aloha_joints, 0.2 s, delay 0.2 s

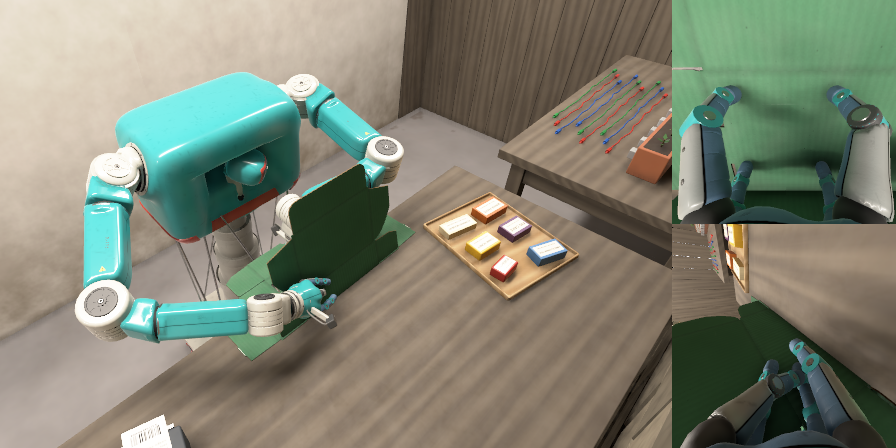R joints 65 45 -64 88 127 -49 157, 480 -30 855, -12 86 -50, -63 -46 -62, 0, tips 0 20 112, 18 0 130, 0 23 130, -18 0 131. L joints 80 20 -74 101 -102 90 -129, 361 -14 794, 0 -1 -100, -72 70 0, 112, tips 0 63 123, 63 0 123, 0 -63 123, -64 0 123. Torso joints 347. Base. Camera 992 -467 1676, -55 50 -67, 69 73 -2
[1.404, 0.343, -1.285, 1.759, -1.787, 1.574, -2.244, 0.89, 0.000, 0.063, 0.123, 0.063, 0.000, 0.123, 0.000, -0.063, 0.123, -0.064, 0.000, 0.123, 1.141, 0.785, -1.114, 1.537, 2.223, -0.862, 2.745, 0.00, 0.000, 0.020, 0.112, 0.018, 0.000, 0.130, 0.000, 0.023, 0.130, -0.018, 0.000, 0.131, 0.347, 0.000, 0.000, 0.000]

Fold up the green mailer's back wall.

[1.386, 0.337, -1.308, 1.749, -1.812, 1.557, -2.241, 0.88, 0.000, 0.061, 0.124, 0.064, 0.000, 0.123, 0.000, -0.063, 0.124, -0.057, 0.000, 0.124, 1.170, 0.711, -1.135, 1.441, 2.274, -1.076, 2.574, 0.00, 0.000, 0.022, 0.109, 0.018, 0.000, 0.131, 0.000, 0.016, 0.129, -0.018, 0.000, 0.131, 0.346, 0.000, 0.000, 0.000]
